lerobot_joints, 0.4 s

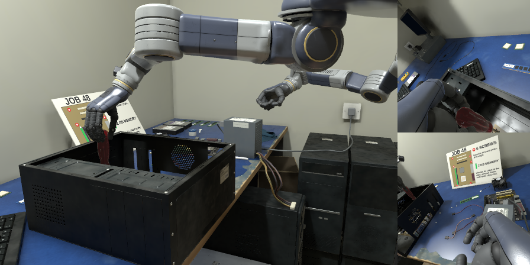R joints 26 66 -58 46 110 -84 -10, 565 -63 215, -59 58 -56, 74 67 -9, 8, tips 18 30 106, 18 64 108, 7 43 74, -10 40 66, -21 40 59. L joints 70 94 -100 75 59 -91 108, 456 582 202, 2 3 -100, 20 -98 -3, 23, tips 16 -28 125, 22 -67 126, 4 -64 125, -13 -59 121, -28 -61 109. Torso joints 669. Base. Camera -421 692 411, 88 -40 -24, -42 -91 -2
{"right_j1.pos": 25.7, "right_j2.pos": 66.0, "right_j3.pos": -57.6, "right_j4.pos": 45.8, "right_j5.pos": 109.5, "right_j6.pos": -83.6, "right_j7.pos": -9.8, "right_grip.pos": 8, "right_thumb_x.pos": 17.6, "right_thumb_y.pos": 30.4, "right_thumb_z.pos": 106.5, "right_index_x.pos": 17.6, "right_index_y.pos": 63.8, "right_index_z.pos": 107.9, "right_middle_x.pos": 6.6, "right_middle_y.pos": 43.1, "right_middle_z.pos": 74.4, "right_ring_x.pos": -9.7, "right_ring_y.pos": 40.1, "right_ring_z.pos": 65.8, "right_little_x.pos": -21.0, "right_little_y.pos": 39.6, "right_little_z.pos": 59.5, "left_j1.pos": 70.3, "left_j2.pos": 93.9, "left_j3.pos": -99.8, "left_j4.pos": 74.7, "left_j5.pos": 59.0, "left_j6.pos": -91.4, "left_j7.pos": 107.7, "left_grip.pos": 24, "left_thumb_x.pos": 15.8, "left_thumb_y.pos": -27.6, "left_thumb_z.pos": 124.8, "left_index_x.pos": 21.5, "left_index_y.pos": -67.1, "left_index_z.pos": 125.7, "left_middle_x.pos": 3.9, "left_middle_y.pos": -63.7, "left_middle_z.pos": 124.9, "left_ring_x.pos": -12.9, "left_ring_y.pos": -59.0, "left_ring_z.pos": 121.4, "left_little_x.pos": -27.6, "left_little_y.pos": -60.8, "left_little_z.pos": 108.8, "t1.pos": 669.5, "forward.pos": 0.0, "left.pos": 0.0, "turn_left.pos": 0.0}

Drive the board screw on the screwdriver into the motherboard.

{"right_j1.pos": 25.8, "right_j2.pos": 65.9, "right_j3.pos": -57.6, "right_j4.pos": 46.0, "right_j5.pos": 109.5, "right_j6.pos": -83.5, "right_j7.pos": -9.8, "right_grip.pos": 9, "right_thumb_x.pos": 17.6, "right_thumb_y.pos": 29.6, "right_thumb_z.pos": 106.6, "right_index_x.pos": 17.5, "right_index_y.pos": 63.7, "right_index_z.pos": 107.8, "right_middle_x.pos": 6.6, "right_middle_y.pos": 43.2, "right_middle_z.pos": 74.6, "right_ring_x.pos": -9.7, "right_ring_y.pos": 40.4, "right_ring_z.pos": 64.9, "right_little_x.pos": -21.7, "right_little_y.pos": 39.6, "right_little_z.pos": 58.9, "left_j1.pos": 53.1, "left_j2.pos": 89.6, "left_j3.pos": -95.7, "left_j4.pos": 42.4, "left_j5.pos": 65.7, "left_j6.pos": -112.2, "left_j7.pos": 131.4, "left_grip.pos": 8, "left_thumb_x.pos": 19.7, "left_thumb_y.pos": -55.8, "left_thumb_z.pos": 114.7, "left_index_x.pos": 20.1, "left_index_y.pos": -43.6, "left_index_z.pos": 116.8, "left_middle_x.pos": 4.4, "left_middle_y.pos": -58.8, "left_middle_z.pos": 123.2, "left_ring_x.pos": -12.9, "left_ring_y.pos": -59.0, "left_ring_z.pos": 121.4, "left_little_x.pos": -27.6, "left_little_y.pos": -60.8, "left_little_z.pos": 108.8, "t1.pos": 670.4, "forward.pos": 0.1, "left.pos": 0.0, "turn_left.pos": 0.0}
